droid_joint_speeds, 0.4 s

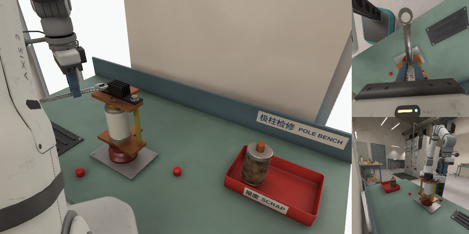R joints -88 22 104 0 55 -107, 75 507 282, 1 -1 -100, -27 96 -1, 18. Torso joints 526. Base. Camera 162 -135 594, 25 79 -56, 95 -30 0

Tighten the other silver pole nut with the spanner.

[0.01, 0.10, -0.02, 0.02, -0.09, -0.52, 1.00, 0.000, 0.000, 0.000, 0.000]
